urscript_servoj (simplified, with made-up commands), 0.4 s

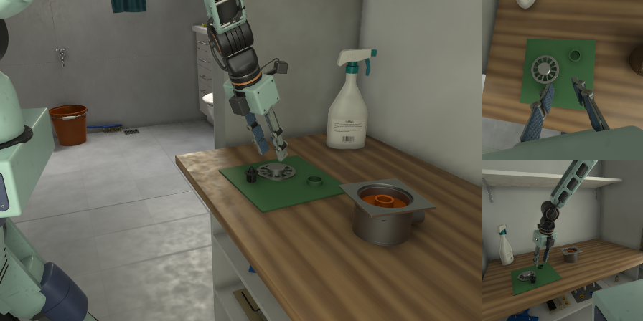R joints 15 49 46 114 91 -25 64, 540 223 107, 36 21 -91, 51 -86 0, 45. Torso joints 378. Camera 275 -663 449, 20 91 -37, 98 -22 -1
servoj([0.2579, 0.8501, 0.7990, 1.9945, 1.5952, -0.4375, 1.1161])
rq_move(171)
set_torso([0.378])

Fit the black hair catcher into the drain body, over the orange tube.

servoj([0.1859, 0.9119, 0.8012, 2.0115, 1.4742, -0.4158, 1.1295])
